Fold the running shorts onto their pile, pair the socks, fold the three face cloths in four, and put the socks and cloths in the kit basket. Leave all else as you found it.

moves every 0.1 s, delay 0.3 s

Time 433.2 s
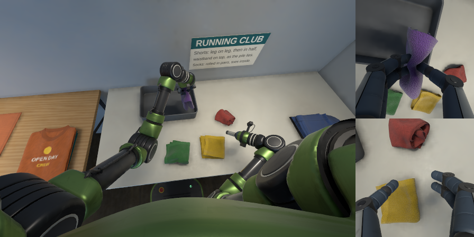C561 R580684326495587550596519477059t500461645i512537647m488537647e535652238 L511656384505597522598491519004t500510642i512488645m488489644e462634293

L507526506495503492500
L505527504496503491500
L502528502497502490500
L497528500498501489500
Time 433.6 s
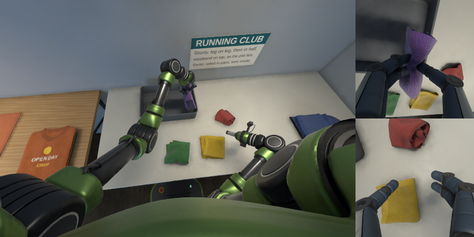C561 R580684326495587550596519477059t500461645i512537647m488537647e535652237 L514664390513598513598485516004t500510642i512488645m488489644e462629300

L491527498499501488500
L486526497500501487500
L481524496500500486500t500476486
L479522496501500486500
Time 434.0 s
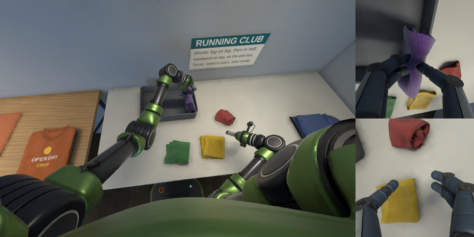C561 R580684326495587550596519477059t500461645i512537647m488537647e535652237 L516674391524597507596475514004t500510642i512488645m488489644e460628302

L478522495501500487500
L478522495502500488500
L479522495502500489500
L478522495501500490500
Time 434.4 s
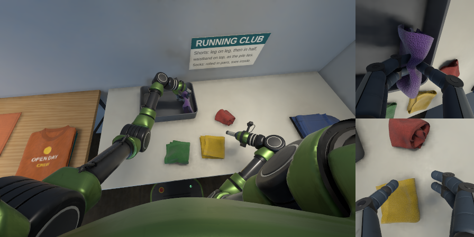C561 R580684326495587550596519477059t500461645i512537647m488537647e535652237 L511683391539592507591460514004t500510642i512488644m488489644e454631300

L478520496501500491500
L477519496501500491500
L477519495502500492500
L478517495501500493500
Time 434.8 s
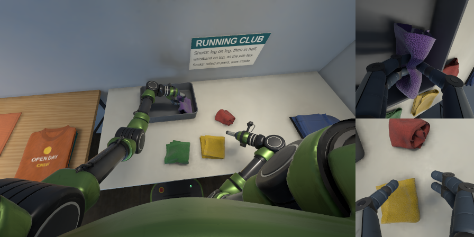C561 R580684326495587550596519477059t500461645i512537647m488537647e535652237 L504690390551586508585449513004t500510642i512489644m488489644e449632299

L481515495501500495500
L484510497501500496500
L488507497
L492504497
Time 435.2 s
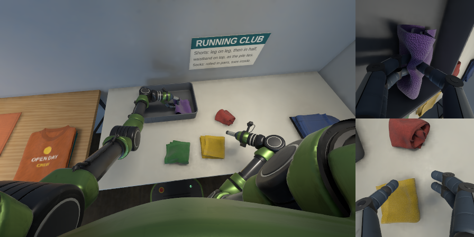C561 R580684326495587550596519477059t500461645i512537647m488537647e535652237 L496698388560579509578439513004t500510642i512489644m488489644e444631301

hold
L499499499500500499500
L500498499
hold
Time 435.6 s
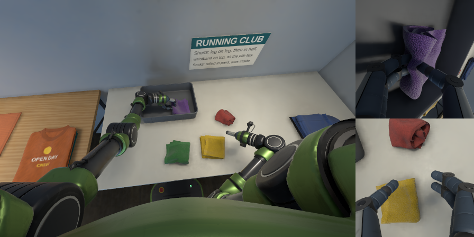C561 R580684326495587550596519477059t500461645i512537647m488537647e535652237 L491701388563577510576436512004t500510642i512489644m488489644e442629303

hold
hold
L500500499
L500501499t500476486
L500501499501501500500i500519491m500518491
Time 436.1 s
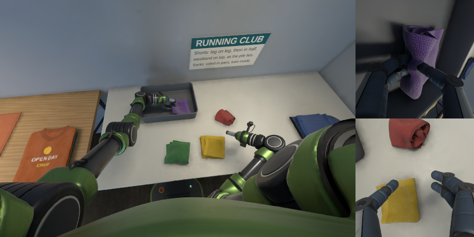C561 R580684326495587550596519477059t500461645i512537647m488537647e535652237 L491702388563577510576436512004t500510642i512489644m488489644e442629304

L500501498t500479489i500517493m500516493
L499501498t500484492i500513495m500512495
Lt500487494i500510496m500510496
Lt500492497i500506498m500506498
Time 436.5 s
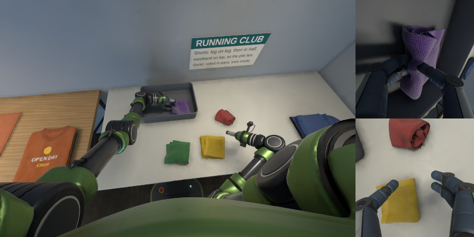C561 R580684326495587550596519477059t500461645i512537647m488537647e535652237 L491702388563577510576436512004t500510642i512489644m488489644e442627305

Lt500502501i500498501m500497501
Lt500510503i500491502m500491502
L500498499500500501500
L499497498t500514502i500488501m500488501
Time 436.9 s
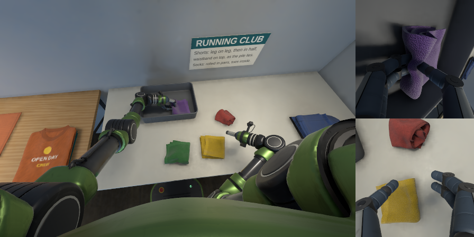C561 R580684326495587550596519477059t500461645i512537647m488537647e535652237 L491703388563577510576436511006t500511643i512488645m488488645e442627306

L499497498t500506500i500495500m500495500
L498497498500500502500t500507500i500493500m500493500
L497496498t500503500i500497500m500497500
L493491498499500505500t500505500i500495500m500494500
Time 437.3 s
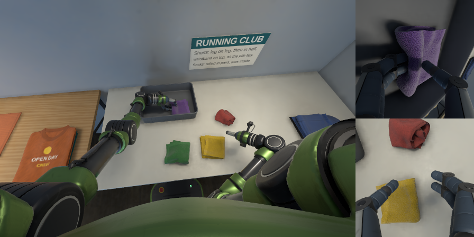C561 R580684326495587550596519477059t500461645i512537647m488537647e535652237 L491703388563577510576436511025t500521646i512479647m488480647e442627305

L489486497499500507500m500496500
L485482496498500510500t500504500i500496500m500496500
L483478495498499511500t500502500
L486474495499499513500
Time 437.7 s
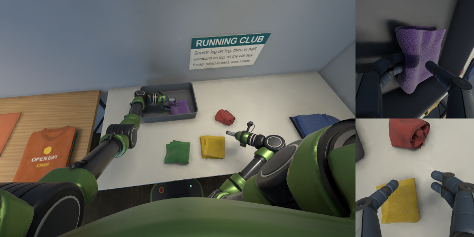C561 R580684326495587550596519477059t500461645i512537647m488537647e535652237 L489701387560580509579440512039t500529646i512472647m488472647e441630302

L490472495500500514500
L494472494502500515500
L496473494504499515500
L498476493505499514500
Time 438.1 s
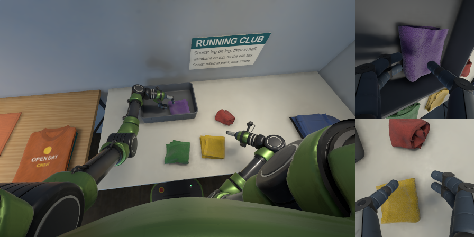C561 R580684326495587550596519477059t500461645i512537647m488537647e536652238 L483693386547588508587452513044t500531646i512470647m488470647e441636295

L499479494506499513500
L500483495505499510500
L500488495504500507500
L500493497502500504500
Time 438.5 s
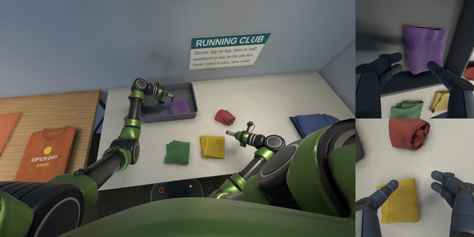C561 R580684326495587550596519477059t500461645i512537647m488537647e535652238 L481684384531594513594468512045t500531645i512469647m488470647e443640289

hold
L500499499
hold
hold
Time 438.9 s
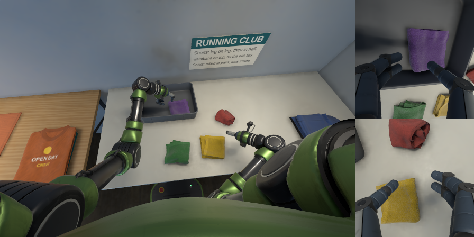C561 R580684326495587550596519477059t500461645i512537647m488537647e535652238 L481680383523596518596475511045t500531646i512469647m488470647e445642286

hold
hold
L501499499
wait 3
R495500499499499499500t500501500i500499500m500499500 L493496494501500502500
R489501500498499499500t500503500i500497500m500497500 L486493488503499505500t500499500i500501500m500501500
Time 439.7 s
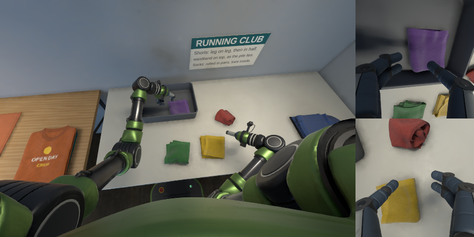C561 R580684326495587550596519477059t500461645i512537647m488537647e535652238 L482680383522596517596475511045t500531646i512469647m488470647e445642286

R481502502497498498500t500508499i500494499m500494499 L478489481505498508500
R476502503496497498500t500503500i500497500m500497500 L472486475506498511500
R473503503495496497500t500505500i500496500m500496500 L467485471506498512500i500501500m500501500
R472504503494496497500t500514497i500489498m500489498 L464486469506498512500t500499500
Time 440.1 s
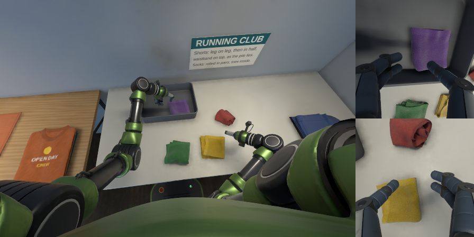C561 R577684326495588548596518478056t500463645i512536647m488536647e535652236 L479679381519596520597479512044t500531646i512470647m488470647e445643284

R473505503494497498500t500502500i500499500m500499500 L463488467506498511500t500496499i500503499m500503499
R474505503494497498500t500510498i500492499m500491499 L462491466506499509500t500499500i500501500m500501500
R476506503493496498500t500497502i500500501m500500501 L462494465505499507500t500496499i500503499m500503499
R477506503493496498500t500504500i500497500m500497500 L461496465505499505500t500500501i500500501m500500501
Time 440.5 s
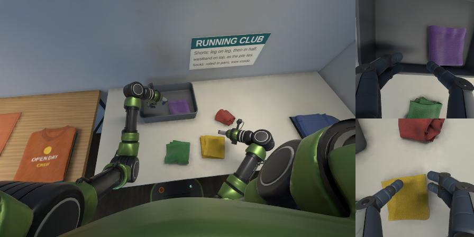C561 R569686327496590543597513481043t500470645i512530646m488531646e537651233 L468675373507596527599490513043t500530646i512470647m488471647e443648273

R479506503493496498500t500497502i500500501m500501501 L461499465505500503500i500501500m500501500
R481507503493497499500t500499501i500499501m500499501 L461501464504500502500
R482508503493497499500t500502500i500498500m500498500 L461503464504500501500i500501500
R483508503493497499500t500501500i500498500m500498500 L462504464504500501500t500498499
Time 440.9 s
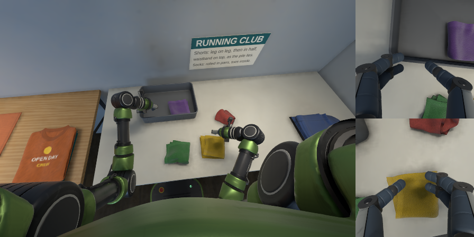C561 R561688329497594535598509484035t500475645i512526646m488526646e540651231 L454672361497594534599498514037t500527645i512473646m488473646e441652260

R483508502494496498500t500504499i500497499m500497499 L463506464503501501500t500499499i500501500m500501500
R484509502493497498500t500499500i500501500m500499500 L463507464503501502500t500499499m500501500
R486510502493497499500t500503500i500498500m500498500 L463509464503501501500i500501500
R488509502493497499500t500499501i500500501m500500501 L464511464502501501500
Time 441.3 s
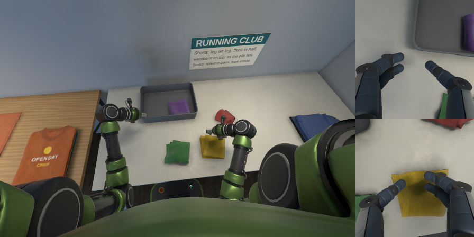C561 R553691330498597525599506487032t500475645i512525646m488525647e545652233 L439673347496592540599499513037t500527646i512473647m488473646e440654246

R490509501494497499500 L468512467501501501500t500497500i500503500m500503500
R492508501495498499500t500499500i500499500 L472512471501501501500t500501500i500501500m500500501
R494507500496499500500i500499500m500499500 L477510477t500496499i500503499m500503499
R496505500497499500500 L483508482t500501501i500499500m500499500
